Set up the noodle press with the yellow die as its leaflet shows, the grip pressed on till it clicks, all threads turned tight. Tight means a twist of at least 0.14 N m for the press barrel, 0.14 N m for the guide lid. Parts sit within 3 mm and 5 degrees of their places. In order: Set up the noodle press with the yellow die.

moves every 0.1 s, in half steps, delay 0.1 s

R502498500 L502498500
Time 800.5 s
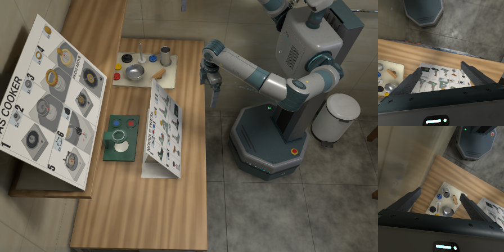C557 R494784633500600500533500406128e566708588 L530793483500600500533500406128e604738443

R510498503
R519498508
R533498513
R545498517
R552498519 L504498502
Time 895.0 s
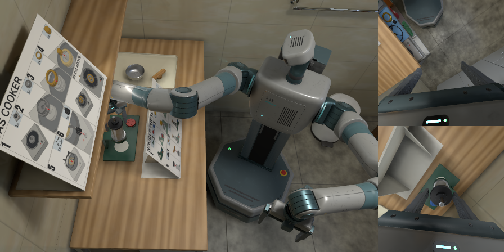C557 R425824459500600500417500445079e503737431 L589793333500600500590500456128e670738356

hold
hold
R502498501500498500478
hold
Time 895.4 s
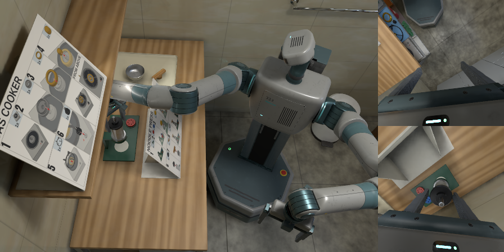C557 R425824459500600500431500427079e503735433 L589793333500600500590500456128e670738356

hold
hold
hold
hold
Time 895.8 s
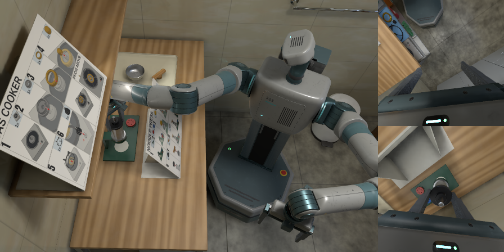C557 R425824459500600500432500427065e502735433 L589793333500600500590500456128e670738356

R503498503501544502500
R503498503501588502500
R503498503500622500500
R503498503500634500500
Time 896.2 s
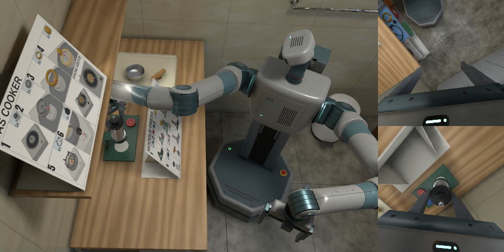C557 R425824459500600500419500441065e503736431 L589793333500600500590500456128e671738356

R503498503500638500500
R503498503500638500500
R503498503502638499500
R503498503502638499500
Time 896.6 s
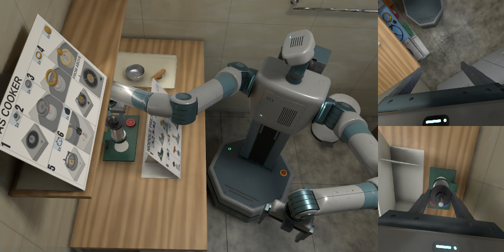C557 R425824459500600499401500513065e502743428 L589793333500600500590500456128e671738356

R505498503502638499500
R505498505502638499500
R505498505502640499500
R505498503500640500500
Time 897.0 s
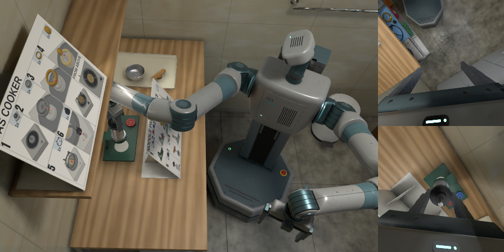C557 R424824459500600500438500579065e502750425 L589793333500600500590500456128e671738356

R507498502502640499500
R507498502500638500500
R507498502500638500500
R507498502499638498500
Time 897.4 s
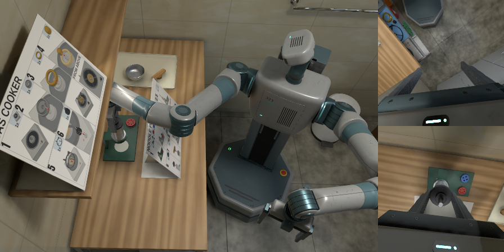C557 R424824459500600500512500599065e501756423 L589793333500600500590500456128e671738356

R506498500499638498500
R506498500499638498500
R506498500499638498500
R506498500500638500500
